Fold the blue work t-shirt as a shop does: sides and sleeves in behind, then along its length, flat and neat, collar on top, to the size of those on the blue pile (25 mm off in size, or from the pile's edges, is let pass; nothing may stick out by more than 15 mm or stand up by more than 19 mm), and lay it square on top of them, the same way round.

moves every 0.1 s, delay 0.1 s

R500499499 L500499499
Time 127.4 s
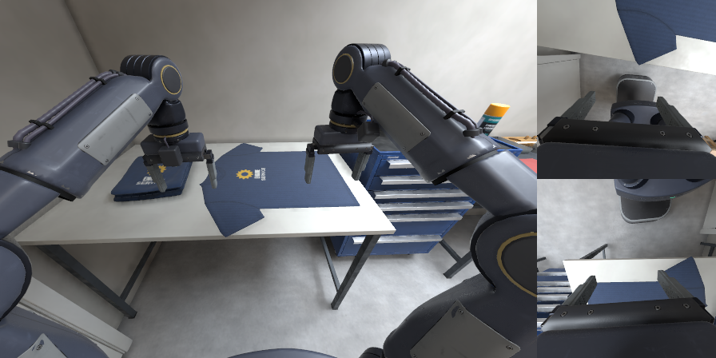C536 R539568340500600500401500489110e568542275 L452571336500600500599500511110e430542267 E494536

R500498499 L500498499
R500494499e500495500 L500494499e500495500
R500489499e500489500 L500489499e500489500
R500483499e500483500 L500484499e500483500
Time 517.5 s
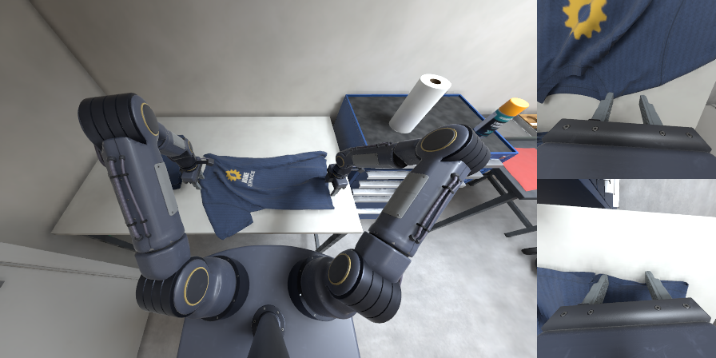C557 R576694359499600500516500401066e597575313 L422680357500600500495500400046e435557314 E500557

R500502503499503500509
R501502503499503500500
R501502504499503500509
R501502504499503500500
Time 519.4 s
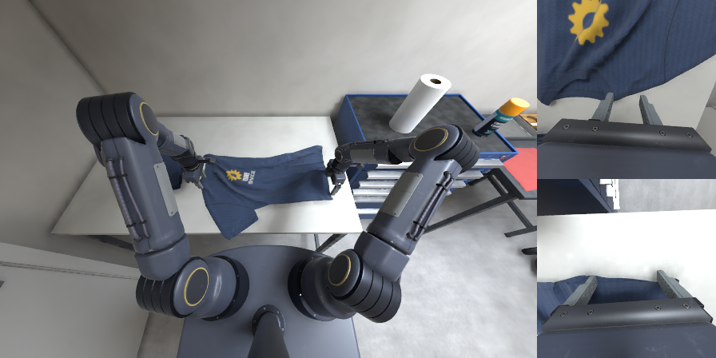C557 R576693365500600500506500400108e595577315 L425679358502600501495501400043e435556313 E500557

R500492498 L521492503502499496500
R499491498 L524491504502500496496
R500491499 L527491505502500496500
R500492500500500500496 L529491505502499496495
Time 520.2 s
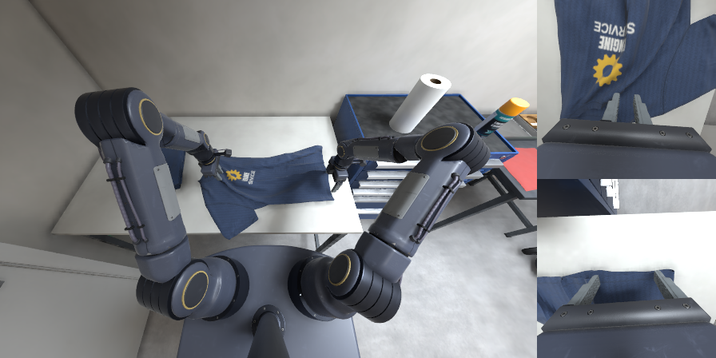C557 R576688365498600500506500400098e596574313 L447672363513599506498507400024e440552310 E500557

R499495502500501503500 L539495507503499494500
R498496502500501503492 L540497507503499494500
R498496503500501503500 L543499508502500494500
R497496504500501504493 L543500509502501495496
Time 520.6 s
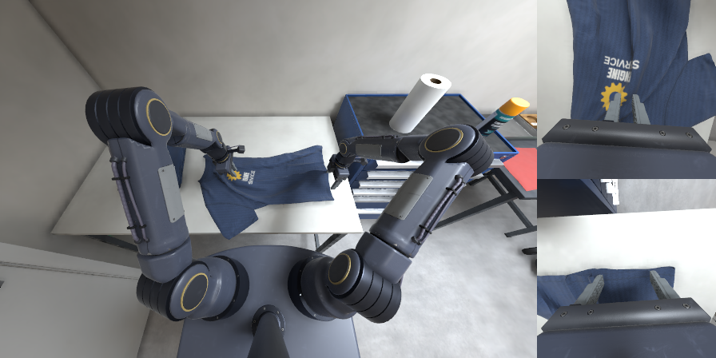C557 R575686366495600500505500400083e597574312 L464670366521597511500511401019e444552310 E500557

R497496505500501504500 L544500509503501495500
R497496504500501504492 L546500509503501494500
R496496505500501503500 L547501510503501494500
R496497505500501503492 L547503511503501495496
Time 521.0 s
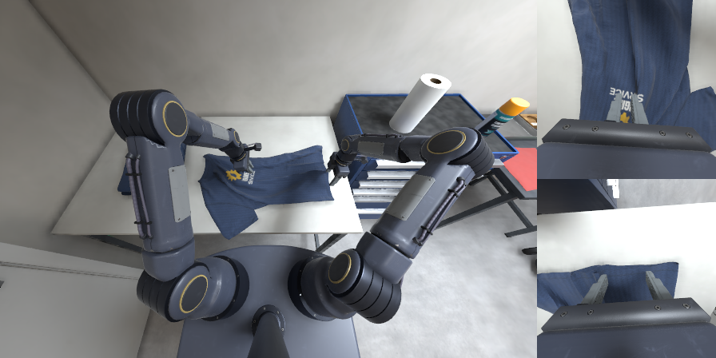C557 R574685368489599500503500400068e599576311 L483671370529595513499514401015e449555313 E500557

R496497504500501503500 L547503511503501495500e522512510
R497497504500501504492 L548503510503501494500
R497498503500501504500 L546503509503501494500
R497498502500501504493 L547504510503501494497
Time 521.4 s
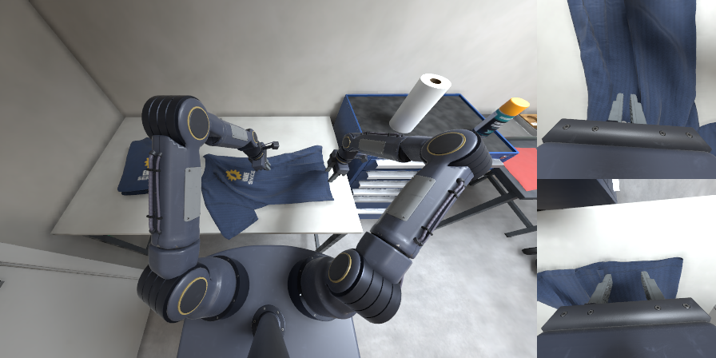C557 R573684371484599500502500400052e600577311 L503673375536592516499518402011e457560317 E500557

R498498502500501503500 L546504510502501495500
R498499501500501503491 L544505509502501495500
R499500500500501504500 L543505508503501495500
R499500499500500504491 L541505507503500495500
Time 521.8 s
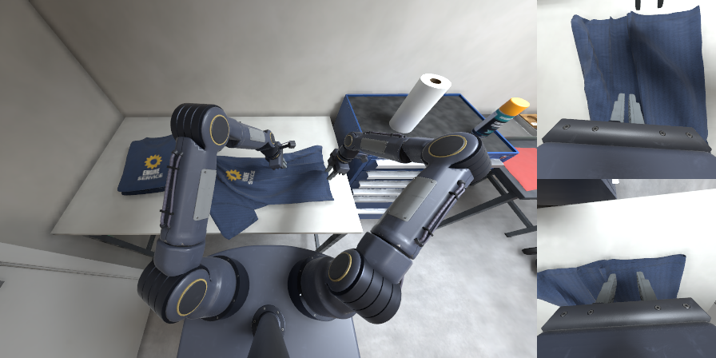C557 R572684371479598500500500400036e601579311 L522675379542589518499521402007e465566321 E500557

R499501499500500504500 L539505506503500495500
R499502499501500503493 L537506506502501495503e520519505
R499503499500500503500 L535506505502501495503
R499504499500500503493 L532506504502501496493
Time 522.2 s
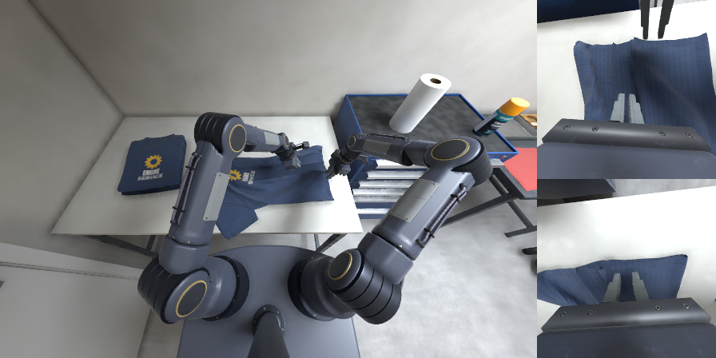C557 R572685371474597500500500400020e604581310 L539678382548585521500524403007e474574324 E500557

R499504499500500503500 L530505503502501496500
R499504499500500503496 L528505502502501496500
R499504499500500503500 L525505501502500496500
R499504499 L522506501502500497500
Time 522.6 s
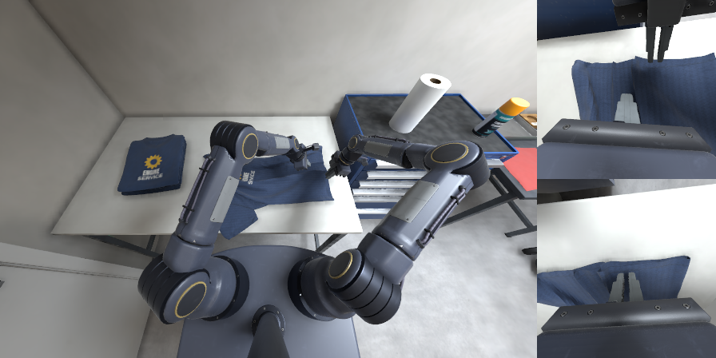C557 R572687371470595499500500400008e606584310 L551681384553582522500526404000e480581325 E500557

R499503499500500502500 L520508501503500497500
R499503499500500502492 L517509500503501498500
R499503499500500502500 L514510499502501498500
R499502499 L511508500502501498500
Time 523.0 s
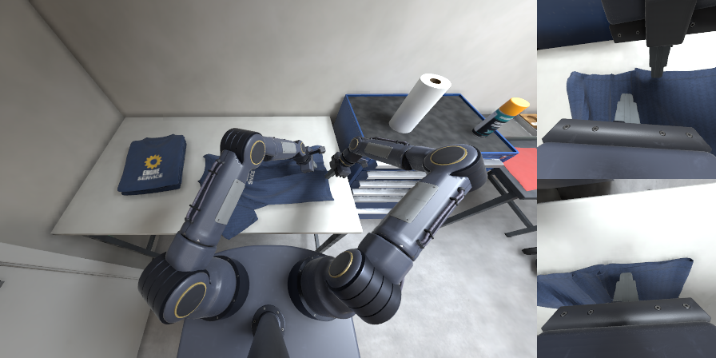C557 R572689371467594499500499400000e607587310 L559684385556579524500529404000e484587326 E500557

L506505500
hold
hold
hold
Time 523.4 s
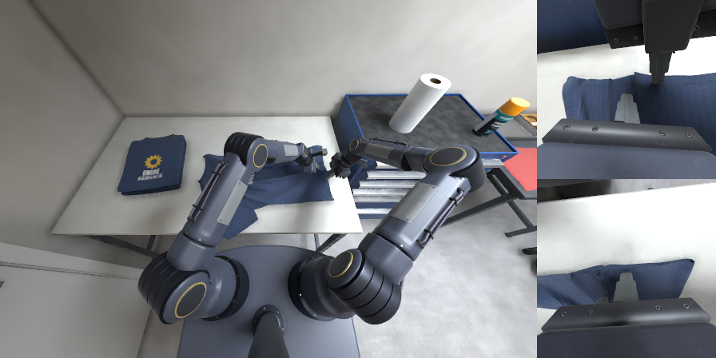C557 R572689371466594499500500400000e607588310 L562686385557578525500531405000e485591326 E500557

hold
hold
L498499499
R498498499
L498498499
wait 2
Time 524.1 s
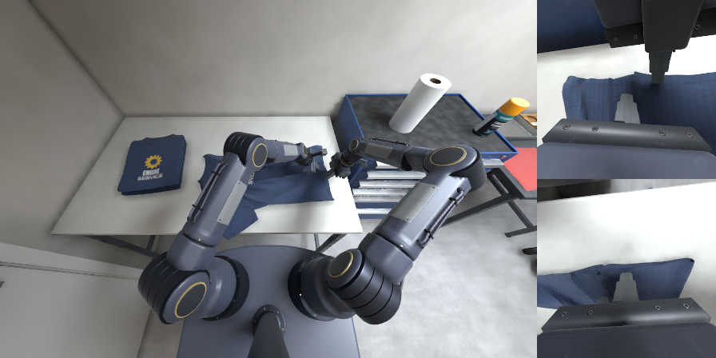C557 R572689371466594499500500400000e607587310 L562686385557578525500531405000e485591326 E500557

R500503499 L499501495
R500506499 L499503492
R500507499 L499506493
R499507499 L499507496
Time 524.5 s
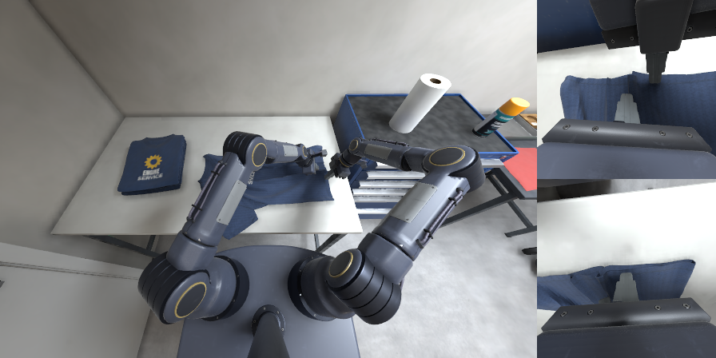C557 R572691371466594499500499400000e607588311 L562687383557578525500531405000e485590326 E500557

R499506499 L499508498
R499505499 L499507500
R500503499 L498506500
R500503499 L499505499
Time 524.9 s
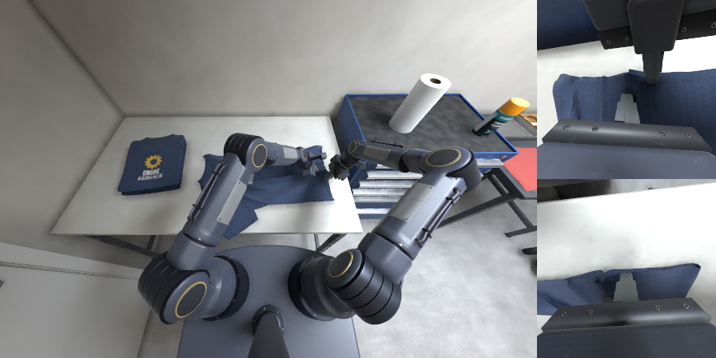C557 R572693371466594499500500400000e607590311 L562690383557578525500531405000e485592327 E500557

L499503499
hold
L499501499
hold
hold
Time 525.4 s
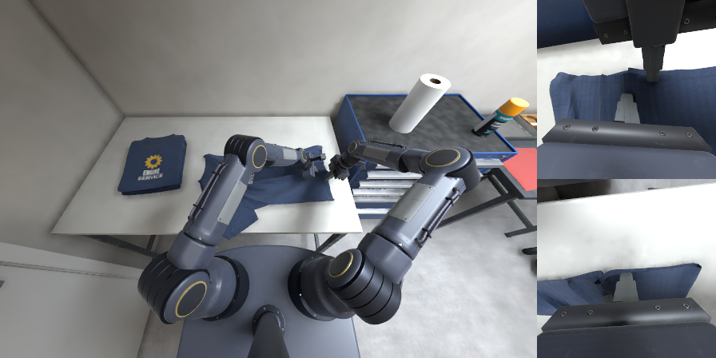C557 R572693372466594499500500400000e608590312 L562692383557578525500531405000e485594328 E500557

hold
L499501501
L499501504501500500500
L499501507502500500500
L499501509502500500500
L499501511503500500500
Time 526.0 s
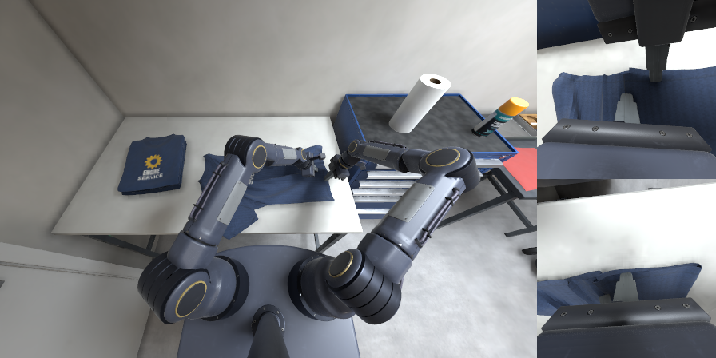C557 R572693372466594499500499400000e608590312 L562691385558577526500532405000e485595328 E500557

L499501513503500500500
L499501515503500500500
L499501516503500500500
L499501516504500501500
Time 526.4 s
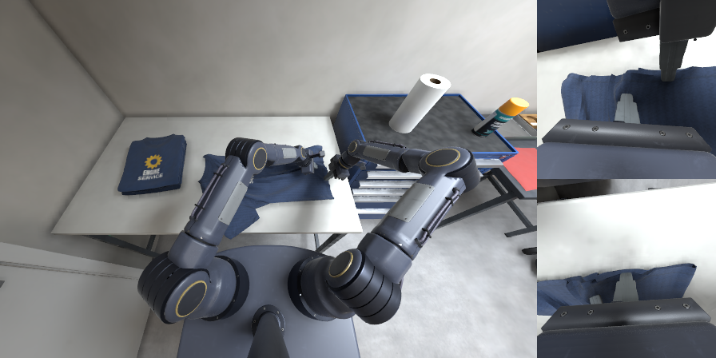C557 R572693372466594499500500400000e608590312 L562691390558576529500535406000e485598329 E500557

L498500517504499501500
L498500518504499500500
R499503498 L499500517504500500500
L499499516504500500500
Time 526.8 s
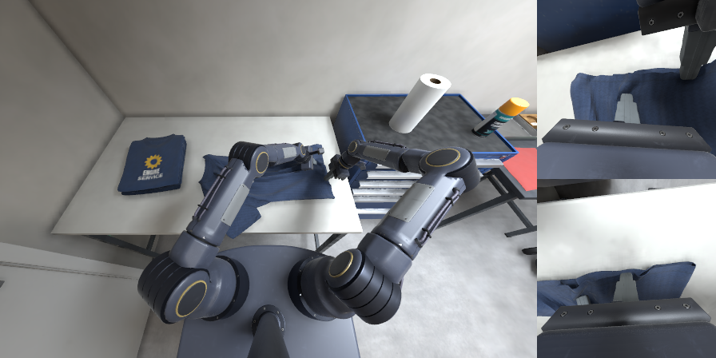C557 R572693372466594499500500400000e607590312 L562692397557575533500540408000e486602329 E500557

L500499515504500500500
L499499516504500500500
L499499515503500500500
R499503498500500500500 L498499515503500500500
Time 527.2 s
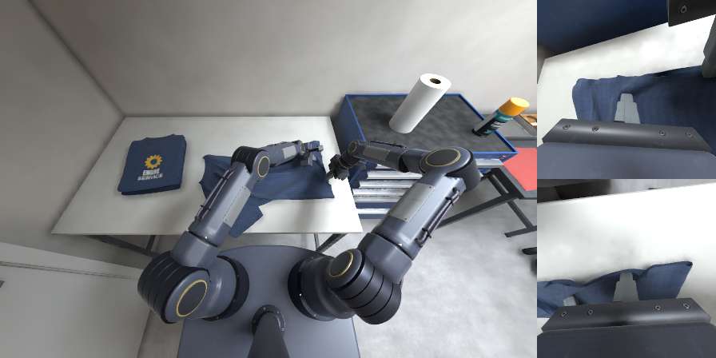C557 R572693372466594500500500400000e607590312 L562692404557573536500545410000e487607330 E500557

L498500513503500500500
L499500511503500500500
L499500508
hold
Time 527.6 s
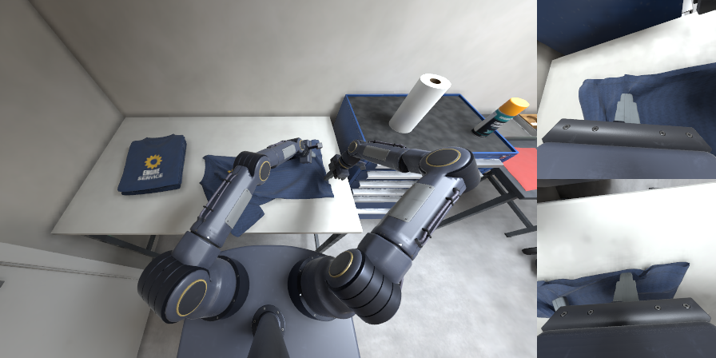C557 R572693372466594500500500400000e608590312 L562691409557572539499548412000e488613330 E500557

L498500502501499500500
hold
hold
R500502497 L498496501
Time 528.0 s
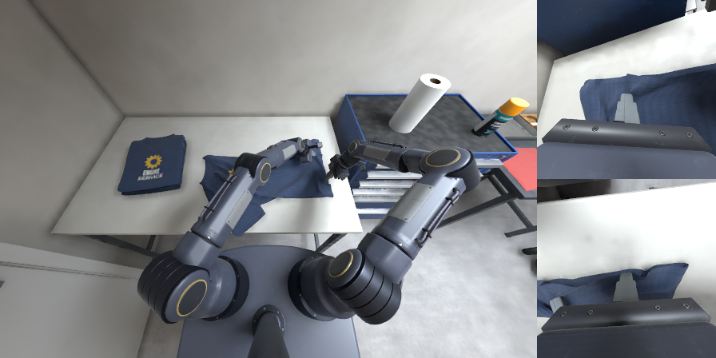C557 R572693372466594500500500400000e608590312 L562691410557572540500548412000e488614329 E500557

R500500497 L498492500
R499498497 L498489499500500500500
R499495497 L499488496499500500500
R499492498 L499488490498500500500
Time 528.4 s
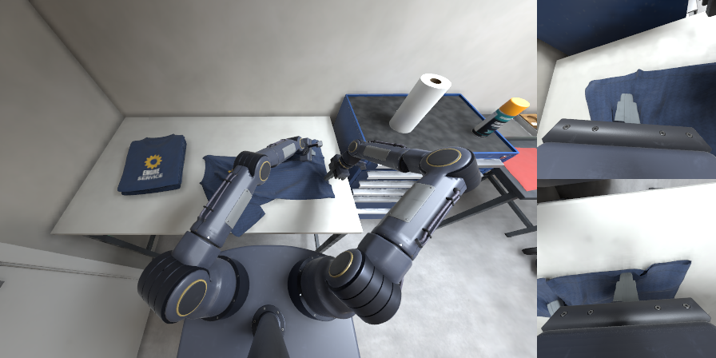C557 R572693372466594500500500400000e608590311 L561689410557572540500548412000e487611329 E500557

R499491499 L500491483496500500500
R500490499 L500492476496500500500e501476497
R501490499 L499494472496500500500e500474496
R501492499 L498495472495500500500
